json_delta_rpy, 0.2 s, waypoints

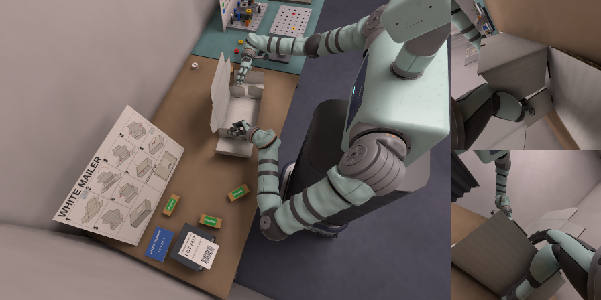R 501 -197 49, 1 69 -72, 0 72 69, 81, tips 12 -18 98, 18 94 101, 4 98 100. L 473 70 53, 88 24 -42, -24 97 6, 0, tips 13 -37 104, 14 -45 105, 5 -38 53. Base. Camera 228 515 896, 25 -38 -89, -93 -34 -12

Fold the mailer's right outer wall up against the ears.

{"right": {"position": {"x": -0.5, "y": 7.0, "z": 11.5}, "rotation": {"roll": 1.9, "pitch": -0.1, "yaw": 0.0}, "thumb": {"thumb_x": 0.2, "thumb_y": 4.3, "thumb_z": 2.3}, "index": {"index_x": 0.0, "index_y": -0.8, "index_z": 0.6}, "middle": {"middle_x": 0.0, "middle_y": -2.0, "middle_z": 1.0}}, "left": {"position": {"x": 0.8, "y": 0.6, "z": -3.7}, "rotation": {"roll": 0.2, "pitch": -0.3, "yaw": 0.3}, "thumb": {"thumb_x": 5.9, "thumb_y": -36.8, "thumb_z": -25.0}, "index": {"index_x": 8.0, "index_y": 35.1, "index_z": -26.1}, "middle": {"middle_x": 0.0, "middle_y": 0.0, "middle_z": -0.2}}, "base": {"forward": 0.1, "left": 0.1, "turn_left": 0.0}}
